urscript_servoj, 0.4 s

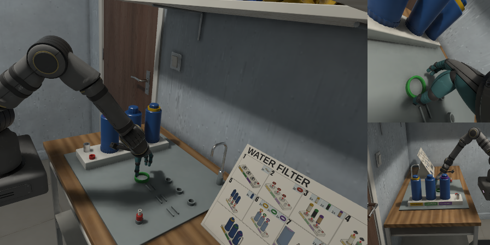R joints 40 39 14 107 58 27 -112, 494 -117 59, 1 0 -100, 86 50 1, 69, tips 13 -2 105, 20 80 106, 6 80 105. Torso joints 573. Base. Camera 66 -805 608, 61 69 -39, 78 -62 12
servoj([0.6978, 0.6746, 0.2503, 1.8701, 1.0171, 0.4762, -1.9461])
rq_move(36)
set_thumb([0.013, -0.002, 0.105])
set_index([0.020, 0.080, 0.106])
set_middle([0.006, 0.080, 0.105])
set_torso([0.573])
set_base([0.000, 0.000, 0.0000])

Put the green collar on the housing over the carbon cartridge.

servoj([0.7048, 0.7045, 0.2580, 1.8610, 1.0260, 0.4595, -1.9697])
set_middle([0.006, 0.079, 0.105])
set_base([0.000, 0.000, 0.0001])
